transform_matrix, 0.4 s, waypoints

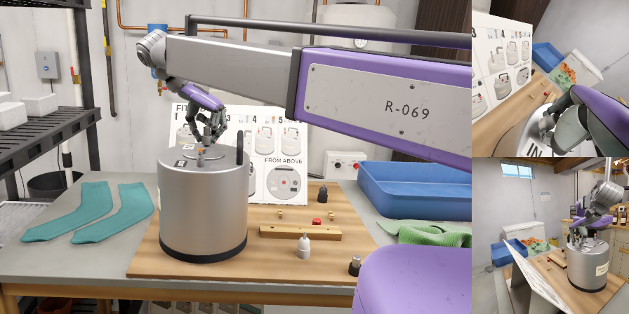R 620 456 251, 0 0 -100, 16 -99 0, 17, tips 15 30 121, 24 62 123, 6 62 122, -8 29 64, -17 31 56. Base. Camera -218 324 490, 94 7 -32, 8 -100 3
matrix: 0.987 0.162 0.004 0.620 0.162 -0.987 0.000 0.456 0.004 0.001 -1.000 0.251; gripper: 0.017; thumb: 0.015 0.030 0.121; index: 0.024 0.062 0.123; middle: 0.006 0.062 0.122; ring: -0.008 0.029 0.064; little: -0.017 0.031 0.056
base: 0.000 0.000 0.000

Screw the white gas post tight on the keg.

matrix: 0.858 0.513 0.004 0.621 0.513 -0.858 0.003 0.456 0.005 -0.001 -1.000 0.251; gripper: 0.021; thumb: 0.014 0.028 0.122; index: 0.023 0.064 0.123; middle: 0.006 0.064 0.122; ring: -0.008 0.029 0.063; little: -0.017 0.031 0.057
base: 0.000 -0.001 0.000
